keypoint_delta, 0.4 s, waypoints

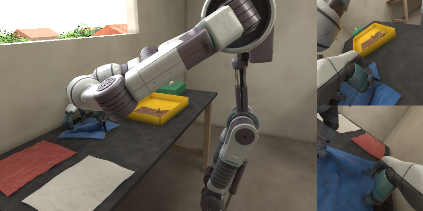R -501 545 1183, 0 100 -1, -46 0 -89, 70, tips 21 12 153, 30 103 155, 6 102 154. L -329 497 1121, 0 100 1, -51 1 -86, 0, tips 23 -45 151, 29 -65 153, 7 -58 153. Base. Camera 565, -1 35 94, 100 3 0

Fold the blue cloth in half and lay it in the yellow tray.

R500502501503500504499501496t500501500i500500500m499502501 L499500500502500499502499499t500486495i500510496m500505497 B500500500
